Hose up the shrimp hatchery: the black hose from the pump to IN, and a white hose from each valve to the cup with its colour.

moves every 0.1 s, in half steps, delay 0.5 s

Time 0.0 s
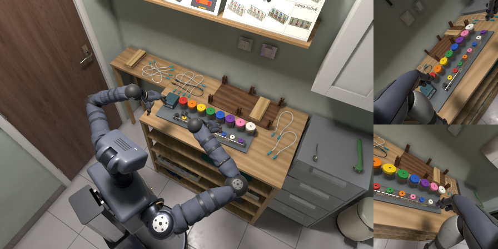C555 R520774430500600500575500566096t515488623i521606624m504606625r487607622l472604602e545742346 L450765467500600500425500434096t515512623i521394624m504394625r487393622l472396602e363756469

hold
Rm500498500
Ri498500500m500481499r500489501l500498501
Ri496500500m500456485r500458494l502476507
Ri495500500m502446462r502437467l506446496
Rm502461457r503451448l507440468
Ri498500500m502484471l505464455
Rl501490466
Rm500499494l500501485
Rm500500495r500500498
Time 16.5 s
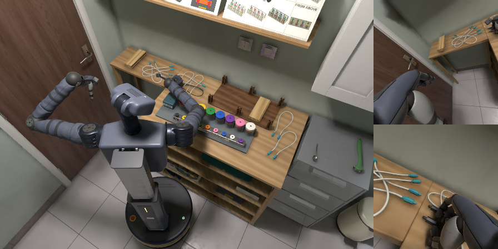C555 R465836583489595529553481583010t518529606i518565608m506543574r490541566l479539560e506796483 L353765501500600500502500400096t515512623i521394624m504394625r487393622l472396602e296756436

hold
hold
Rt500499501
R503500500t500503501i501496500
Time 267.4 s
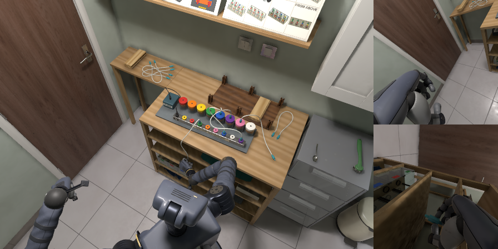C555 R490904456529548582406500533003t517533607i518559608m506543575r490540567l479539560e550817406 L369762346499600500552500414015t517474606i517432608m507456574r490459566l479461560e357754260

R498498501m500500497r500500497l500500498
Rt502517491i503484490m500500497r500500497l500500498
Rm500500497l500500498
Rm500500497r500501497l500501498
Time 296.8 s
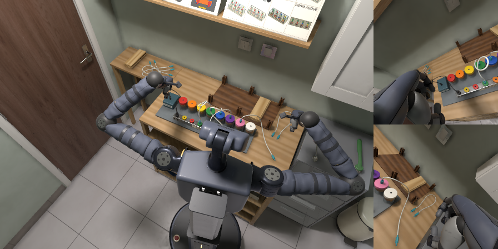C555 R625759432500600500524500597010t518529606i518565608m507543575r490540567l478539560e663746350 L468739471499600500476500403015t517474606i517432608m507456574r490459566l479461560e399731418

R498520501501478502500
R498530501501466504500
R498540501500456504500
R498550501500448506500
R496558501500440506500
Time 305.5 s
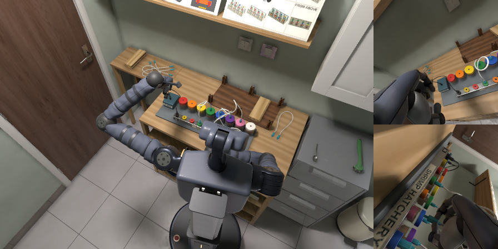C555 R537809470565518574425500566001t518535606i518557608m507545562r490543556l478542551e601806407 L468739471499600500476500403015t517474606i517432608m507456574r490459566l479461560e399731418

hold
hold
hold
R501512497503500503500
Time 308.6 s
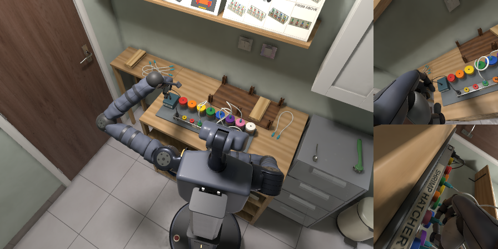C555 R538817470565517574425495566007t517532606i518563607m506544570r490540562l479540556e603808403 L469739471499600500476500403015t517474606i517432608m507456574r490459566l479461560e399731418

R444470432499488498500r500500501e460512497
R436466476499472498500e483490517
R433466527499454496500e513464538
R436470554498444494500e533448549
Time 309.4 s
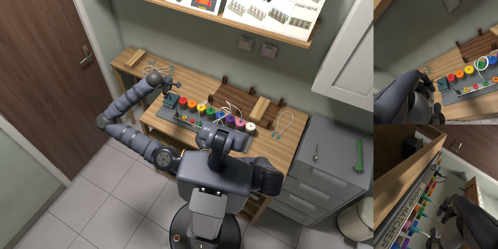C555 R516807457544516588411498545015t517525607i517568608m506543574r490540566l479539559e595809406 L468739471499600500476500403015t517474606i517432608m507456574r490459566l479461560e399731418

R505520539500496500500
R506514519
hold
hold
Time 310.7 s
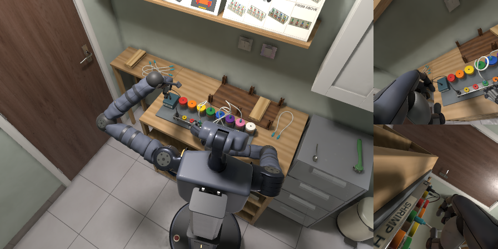C555 R510811476520517596402500521015t517525607i517568608m506543574r490540566l479539559e602799414 L468739471499600500476500403015t517474606i517432608m507456574r490459566l479461560e399732419

R505508522
R503504512
hold
hold
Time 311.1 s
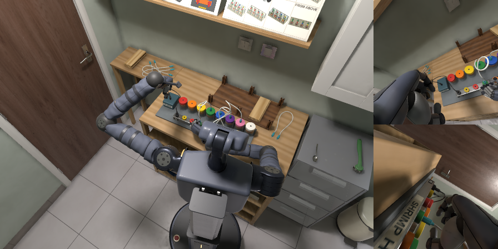C555 R511814481521518596402500521015t517525607i517568608m506543574r490540566l479539559e602799414 L468739471499600500476500403015t517474606i517432608m507456574r490459566l479461560e399732419

hold
hold
hold
hold
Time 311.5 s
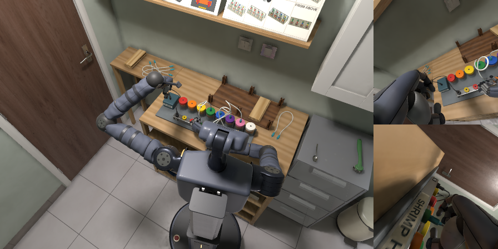C555 R511816485520518596402500521015t517525607i517568608m506543574r490540566l479539559e602799414 L468739471499600500476500403015t517474606i517432608m507456574r490459566l479461560e399732418

hold
Rt500505500i500495500
R502500499498498501500
Ri501495500
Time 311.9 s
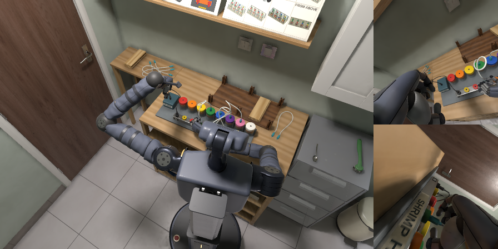C555 R511816485520518596402500521015t517525607i517568608m506543574r490540566l479539559e602799414 L468739471499600500476500403015t517474606i517432608m507456574r490459566l479461560e399732418

R500498500500500500500i501495500
Rt500502500i501495500
R500500500t500502500i500495500
Rt500503500i500495500
Rt500504499i500499499
Rt501504498i501495497
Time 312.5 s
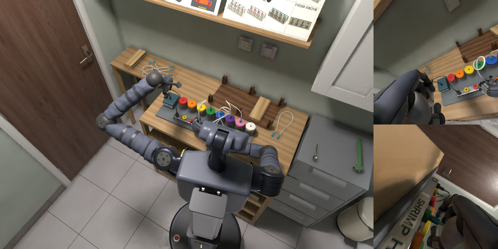C555 R512816485520518596402500520007t517530607i518562608m506543574r490540566l479539559e603798414 L468739471499600500476500403015t517474606i517432608m507456574r490459566l479461560e399732418

Rt502514492i503485491m500500498r500500498l500501498
Rt503522485i505477483m500500497r500500497l501500497
R499500498t503524483i505476481m500500497r500500497l501501497
Rt503525484i505475481m500500497r500500497l501501498
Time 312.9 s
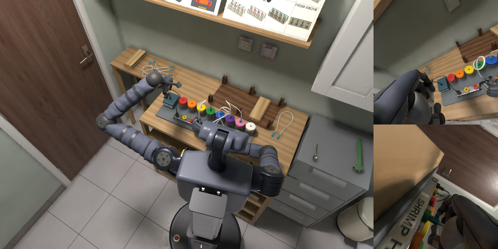C555 R511816485520518596402500520003t517532607i518558609m506543574r490540566l479539559e603798414 L468739471499600500476500403015t517474606i517432608m507456574r490459566l479461560e399732418

Rt503524485m500500497r500500497l500500498
Rm500500497r500500497l500500498
R501504497m500500497r500500497l500500498
R504510500e503496501
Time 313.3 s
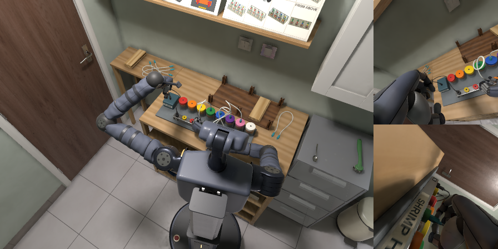C555 R512816485520518596402500520000t518536605i519557607m506543571r490540563l479539557e603798414 L468739471499600500476500403015t517474606i517432608m507456574r490459566l479461560e399732418

R504514500m500500497r500501497l500501498
R504516500
R504518500
R504518500497500499500t505522486i506474480m500501498r500501499l500501499
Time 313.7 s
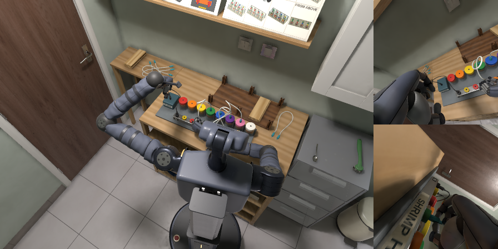C555 R512816485520518596402500520000t517536605i519557608m506543568r490540560l479540554e603798414 L468739471499600500476500403015t517474606i517432608m507456574r490459566l479461560e399732419

R506520500
R506522500
R506522500i506474479m500501499r499501499
hold
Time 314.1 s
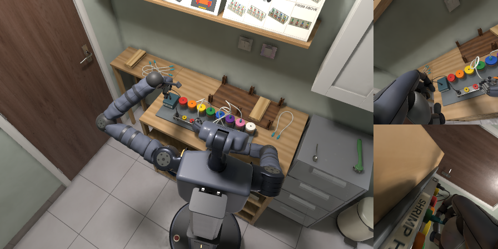C555 R512817485520518596402499520000t516537604i519557608m506543565r490541557l478541552e603798414 L468739471499600500476500403015t517474606i517432608m507456574r490459566l479461560e399731418

Rt506521487i506477480r499502499
hold
Rt506523485i506477479r500501500
Rt506524482i506476477
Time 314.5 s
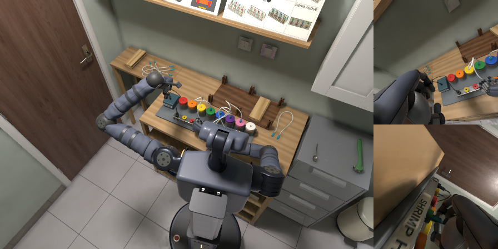C555 R513818486520518596402499521000t516541602i519551608m506545562r490542556l478542551e603798414 L468739471499600500476500403015t517474606i517432608m507456574r490459566l479461560e399731418

hold
Rt506524481
hold
R498512490t506524482i506477478
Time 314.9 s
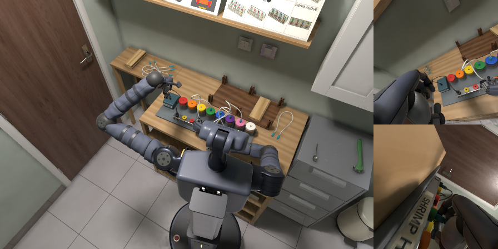C555 R513818486520518596402499521000t516541605i519550608m506546561r489543556l478542551e603798414 L468739471499600500476500403015t517474606i517432608m507456574r490459566l479461560e399731418

R498498494t504515489i504486486m500500502r500499502l500500501
R499488496t502497498i500504496m500499506r500498506l501498505
R499486496502498499500t501486500i498517499m500498508l501498507
Rt501483503i498517500m500498512l500499503
Rt500485503i498514500m500499510r500500502l500500502
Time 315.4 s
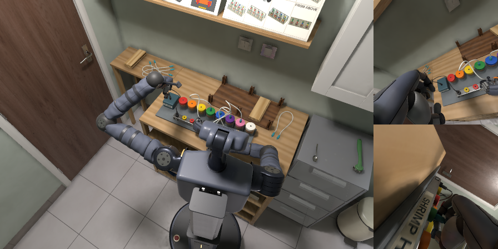C555 R513818486520518596402499521000t516542605i519550608m506546561r490543556l478542551e603798414 L468739471499600500476500403015t517474606i517432608m507456574r490459566l479461560e399731418

R502498499t500494501i499505500r500500502l500500502
Rt500499499i500500499r500500502
Rt500501499i500498500r500500502
Rm500501501l501499501
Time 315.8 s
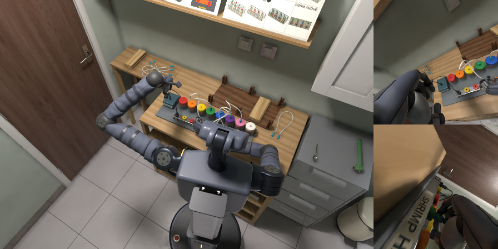C555 R513817486519518596402500520003t517534605i518561607m506544568r490541562l479540557e604797414 L468739471499600500476500403015t517474606i517432608m507456574r490459566l479461560e399731418

hold
R501500502r500499501
R499496492
R495490478
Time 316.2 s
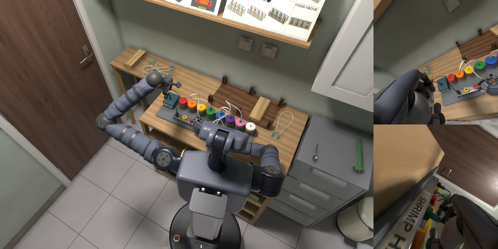C555 R513816486519518596402500519016t517525606i517568608m506543574r490541565l478540559e604797414 L468739471499600500476500403015t517474606i517432608m507456574r490459566l479461560e399731418

R491484467
R491478461m500500499
R491474461
R490472465e496496506
R491472471
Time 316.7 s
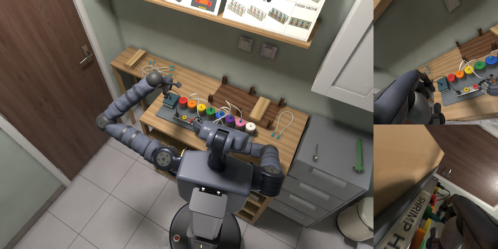C555 R512815483519518596402500520016t517525606i517568608m506544575r490540566l479539560e604797414 L468739471499600500476500403015t517474606i517432608m507456574r490459566l479461560e399731418

R491472478
R494482485
hold
hold
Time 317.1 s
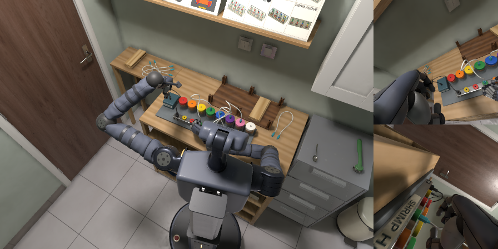C555 R510810476519518596402500520016t517525606i517568608m506544574r490540566l479539560e604798414 L468739471499600500476500403015t517474606i517432608m507456574r490459566l479461560e399731418

hold
hold
R490492485493502503500t500502500i500498500
R478484468486502508500i501498499
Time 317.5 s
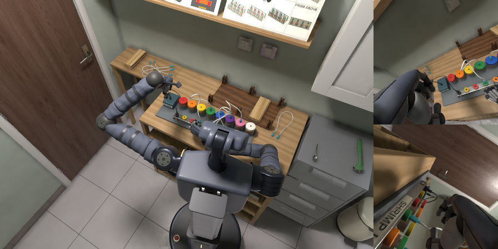C555 R509806472519518596402500520016t517525606i517568608m506544574r490540566l479539560e603797415 L468739471499600500476500403015t517474606i517432608m507456574r490459566l479461560e399732418

R475474450474504510500t500509497i501492496m500500498r500500498l500501498
R482466434463504510500t500502499i500498499m500499500r500500501l500500499e470498510
R505458422452500509500t501507498i501493498m500500498r500500499l500500498
R532454418444496505500t500497501i500501502m500500501r500500501l500500501
R562454423441494498500t500504499i500495499m500500499r500500498l500500499
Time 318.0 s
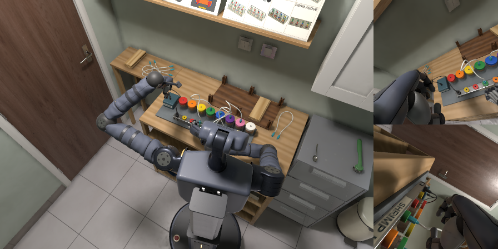C555 R507805469519523595402498520014t517527606i517567607m506544574r490540566l479539560e600798415 L469739471499600500476500403015t517474606i517432608m507456574r490459566l479461560e399731418

R584456430441492493500t499496502i499504502m500500502r500500501l500500501
R597462441444490490500e564448513
R605468451447492491500e582442506
R613474465451494496500
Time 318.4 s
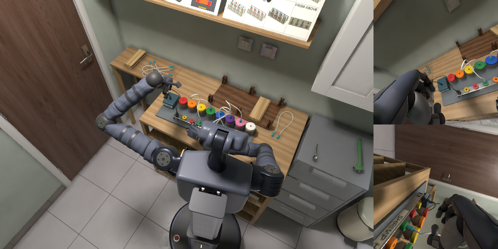C555 R509797451516559579402500520006t518531605i518562606m506543573r490540565l478539559e597797417 L468739471499600500476500403015t517474606i517432608m507456574r490459566l479461560e399731418

R619482474453494502500
R622492487458494508500
R626502501463494515500
R626512514468494522500
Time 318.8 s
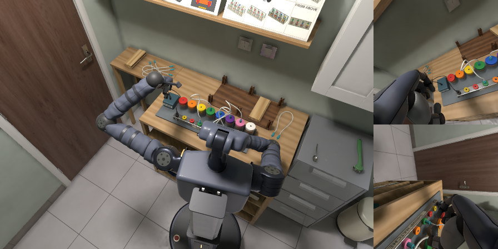C555 R527791439516581556401511512010t517529606i518565607m506543574r490540566l478539559e610788418 L468739471499600500476500403015t517474606i517432608m507456574r490459566l479461560e399731418

R624518525472494526500e575514388
R622526535478496531500e552516399
R620530540480496532500
R617534544481498529500
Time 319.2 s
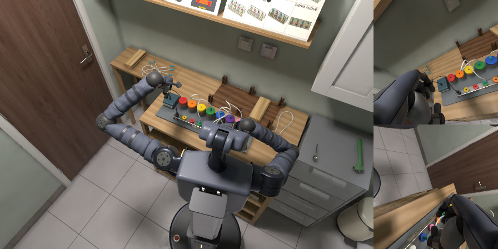C555 R551789435509595530400508503010t517529606i518565608m506543574r490540566l478539559e632787404 L468739471499600500476500403015t517474606i517432608m507456574r490459566l479461560e399731418

R615534544483500526500
R612534543483506522500
R610534544485510517500
R609536545485516510500
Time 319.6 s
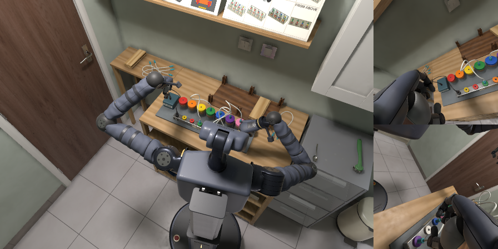C555 R579795442483598511401483499010t517529606i518565608m506543574r490540566l478539559e645790382 L468739471499600500476500403015t517474606i517432608m507456574r490459566l479461560e399732418

R607538545484524504500
R605538546483532496500
R601540548482538492500
R597544547481540490500
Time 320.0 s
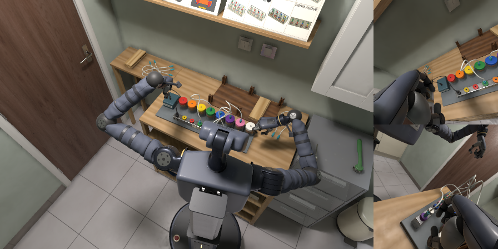C555 R603802450467595501406467507010t517529606i518565608m506543574r490540566l478539559e646790378 L469739471499600500476500403015t517474606i517432608m507456574r490459566l479461560e399732418

R591550543481540490500
R575554537484534491500
R554556528488526492500
R531550518493516494500
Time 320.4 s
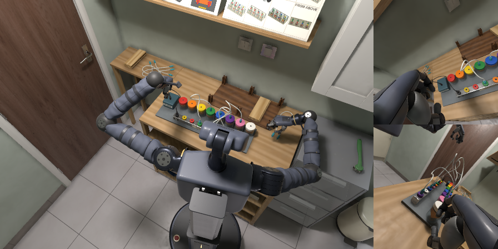C555 R625810460467594497411470533010t517529606i518565608m506544574r490540566l478539559e647787382 L469739471499600500476500403015t517474606i517432608m507456574r490459566l479461560e399732418

R515540509
R506524504499502496500
hold
hold
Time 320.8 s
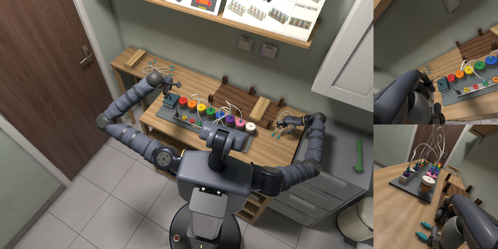C555 R640822467470595493419478555010t517529606i518565608m506543574r490540566l478539559e645785387 L469739471499600500476500403015t517474606i517432608m507456574r490459566l479461560e399732418

hold
R494512496500502500500
R487526494502502499500
R483536494502502499500
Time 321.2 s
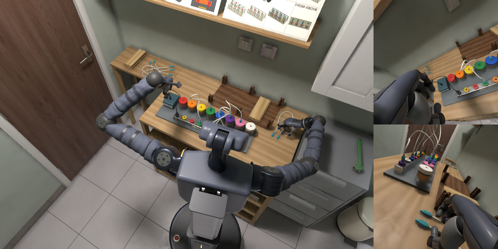C555 R641826468471595493420480556010t517529606i518565608m506543574r490540566l478539559e644785389 L468739471499600500476500403015t517474606i517432608m507456574r490459566l479461560e399732418

R483538496502502499500
R486534497
R490526497
R500516494499500496500
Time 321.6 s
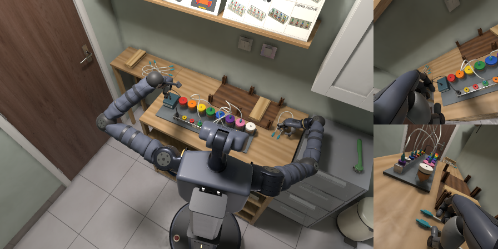C555 R640829467471596494420480557010t517529606i518565608m506544574r490540566l478539559e644787388 L468739471499600500476500403015t517474606i517432608m507456574r490459566l479461560e399732418

R510506492495500493500
R515502490494500491500
R515502490494500490500
R513504490492500490500
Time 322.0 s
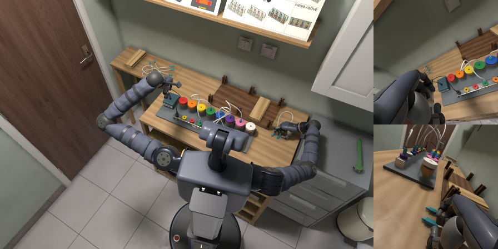C555 R637836466471596495421480558010t517529606i518565608m506544574r490540566l478539559e642790386 L468739471499600500476500403015t517474606i517432608m507456574r490459566l479461560e399731418

R510504492493500492500
R506504493
hold
Rt501499500
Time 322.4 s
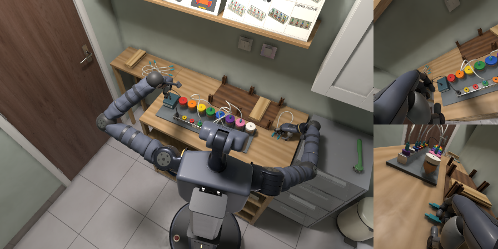C555 R640837464478597490420488558010t517529606i517565608m506543574r490540566l478539559e643790385 L468739471499600500476500403015t517474606i517432608m507456574r490459566l479461560e399732418

R500502500
Rt501499501
Ri500499500
R496500501t500504501i501495500
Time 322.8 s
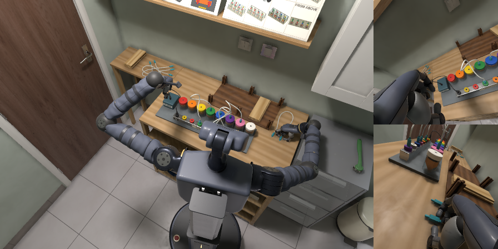C555 R641837463481597488419491559010t517529606i517565608m506543574r490540566l478539559e644789385 L468739471499600500476500403015t517474606i517432608m507456574r490459566l479461560e399732418

R493502503e502496499
R493502503t500504500i501495500
Ri500495500
R499502503t500502500i500495500
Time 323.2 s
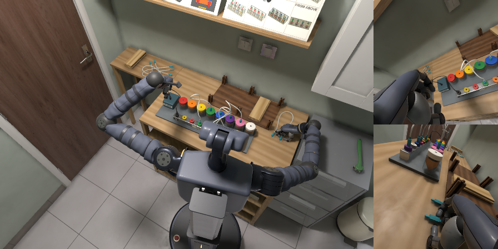C555 R641837463481597488420491559009t518529606i518564608m506543574r490540566l478539559e644789385 L468739471499600500476500403015t517474606i517432608m507456574r490459566l479461560e399732418

Rt500501499i500497498m500500499
Rt501509495i502491494m500500497r500500497l501500498
Rt501516491i503486490
Ri503486491m500500497r500500497l501501497
